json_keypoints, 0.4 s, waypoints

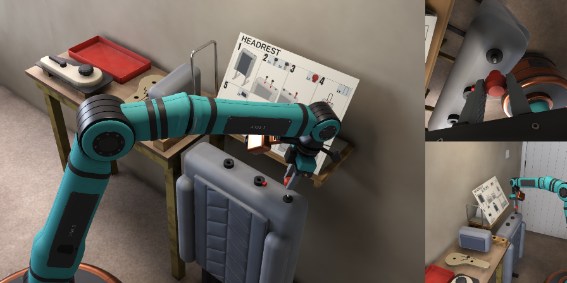R 755 -184 874, -21 13 -97, -49 -87 0, 29. Camera 26 -893 1864, 42 64 -65, 84 -54 1
{"arm": {"points": [780.8, -198.8, 990.7, 766.9, -162.5, 874.6, 743.1, -204.8, 874.4]}}

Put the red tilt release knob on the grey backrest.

{"arm": {"points": [783.2, -202.4, 979.3, 762.0, -179.0, 863.0, 752.6, -196.6, 862.9]}}
